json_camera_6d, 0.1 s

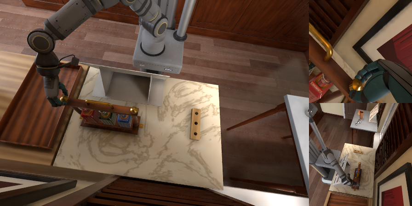R -355 -16 568, -8 39 92, -13 91 -40, 22, tips 13 21 104, 20 55 105, 5 55 105. Base. Camera 802, 8 -39 -92
{"arm": {"position": [-0.355, -0.016, 0.568], "rotation": [0.988, 0.151, 0.023, -0.129, 0.908, -0.398], "gripper": 0.022, "thumb": [0.013, 0.021, 0.104], "index": [0.020, 0.055, 0.105], "middle": [0.005, 0.055, 0.105]}, "base": [0.000, 0.000, 0.000]}

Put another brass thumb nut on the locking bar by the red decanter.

{"arm": {"position": [-0.355, -0.016, 0.569], "rotation": [0.971, 0.238, -0.014, -0.224, 0.893, -0.391], "gripper": 0.007, "thumb": [0.014, 0.032, 0.102], "index": [0.019, 0.049, 0.103], "middle": [0.005, 0.050, 0.103]}, "base": [0.000, 0.000, 0.000]}
